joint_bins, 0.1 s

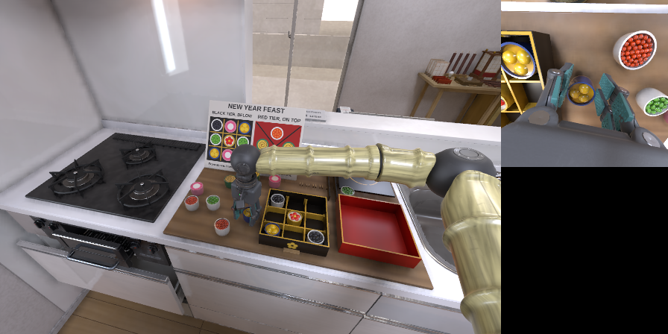R joints 91 23 84 109 89 84 -72, 629 87 56, 0 0 -100, 37 93 1, 49. Torso joints 638. Base. Camera 136 11 649, 78 10 -61, 13 -99 0

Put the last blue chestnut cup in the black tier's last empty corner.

129 128 128 128 129 128 128 109 128 128 128 128
